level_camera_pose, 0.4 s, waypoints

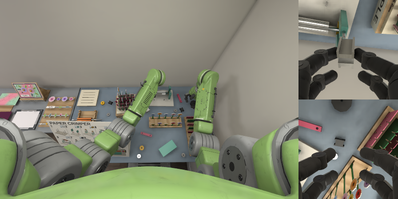R 279 725 364, 0 100 0, 56 0 -83, 32, tips 18 -24 147, 18 24 146, -18 24 146, -18 -23 146. L -6 718 483, -16 91 39, -98 -8 -20, 15, tips 18 13 147, 18 -18 149, -18 -23 146, -18 23 147. Base. Head 0 62. Camera 895, 0 88 47, 100 0 0
R570681341500600500556500417032t500500500i500500500m500500500r500500500 L498680371484591539402492480015t500500500i500500500m500500500r500500500 B500500500 E500500

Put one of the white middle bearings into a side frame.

R570681341500600500556500417033 L499689381504593537400503502001t500487494i500519493
